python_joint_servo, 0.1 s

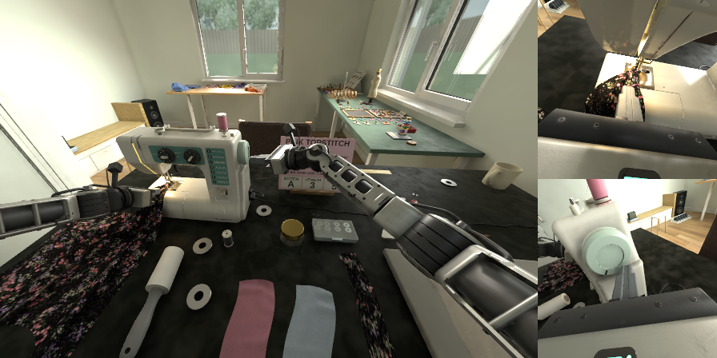R joints 66 6 -56 52 -72 40 -59, 635 107 202, 33 91 -25, 94 -34 0, 0. L joints 85 76 -111 92 15 -16 -103, 573 447 94, 87 0 -50, -3 -100 -5, 0. Torso joints 337. Base. Head 6 34. Camera 127 8 478, 82 8 -56, 10 -99 0
right.servo_j([1.149, 0.108, -0.971, 0.915, -1.254, 0.704, -1.028])
right.gripper.move(0.000)
left.servo_j([1.481, 1.321, -1.942, 1.612, 0.267, -0.278, -1.794])
left.gripper.move(0.000)
torso.move(0.337)
base.move(0.000, 0.000, 0.000)
head.move(0.100, 0.601)

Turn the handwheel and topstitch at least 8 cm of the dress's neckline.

right.servo_j([1.214, 0.048, -0.951, 0.789, -1.232, 0.747, -1.065])
left.servo_j([1.480, 1.320, -1.942, 1.608, 0.267, -0.274, -1.793])
head.move(0.100, 0.599)
